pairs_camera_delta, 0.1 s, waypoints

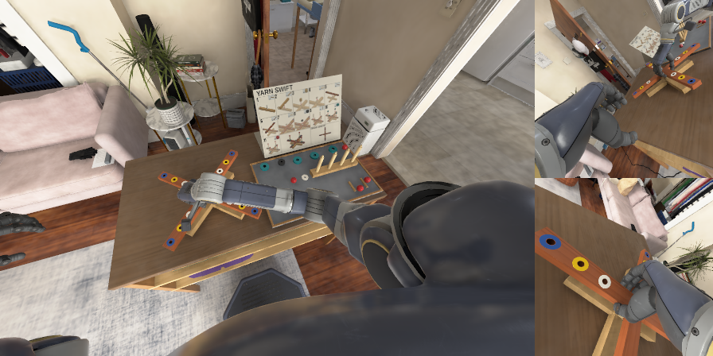R -251 92 642, -1 44 90, -93 -34 16, 28, tips 15 25 124, 21 68 125, 4 68 125, -13 68 122, -28 64 109. L -558 148 412, 21 22 95, -48 87 -10, 56, tips 15 -11 125, 21 -82 126, 4 -82 125, -13 -83 122, -27 -84 109. Base. Head -19 56. Camera 670, 0 -56 -83

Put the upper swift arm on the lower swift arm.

R: position x=+0 y=+2 z=+1 rotation rx=+0.1 ry=-0.1 rz=-0.1 grip=-15 thumb thumb_x=+0 thumb_y=+29 thumb_z=-10 index index_x=+0 index_y=-16 index_z=-4 middle middle_x=+0 middle_y=-8 middle_z=-3 ring ring_x=+1 ring_y=-5 ring_z=-2 little little_x=+0 little_y=+0 little_z=+0 | L: position x=+0 y=+0 z=+0 rotation rx=-0.4 ry=-0.1 rz=+0.1 grip=+1 thumb thumb_x=+0 thumb_y=+0 thumb_z=+0 index index_x=+0 index_y=+0 index_z=+0 ring ring_x=+0 ring_y=+0 ring_z=+0 little little_x=+0 little_y=+0 little_z=+0 | base forward=+0 left=+0 turn_left=+0.0 | head pan=+1.0 tilt=-0.7
